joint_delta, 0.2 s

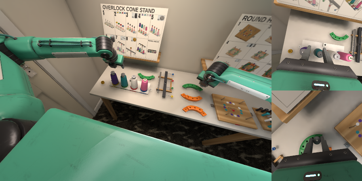R joints 85 52 -97 102 -124 78 89, 661 -338 82, 39 -26 -88, -54 -84 1, 28. L joints 100 59 -101 125 66 -73 -110, 568 257 187, 49 -1 -87, -1 -100 1, 42. Torso joints 565. Base. Camera 125 20 586, 56 16 -81, 27 -96 0

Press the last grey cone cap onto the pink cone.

R516463498551504523513472 L500502501500500499502500 B500500500
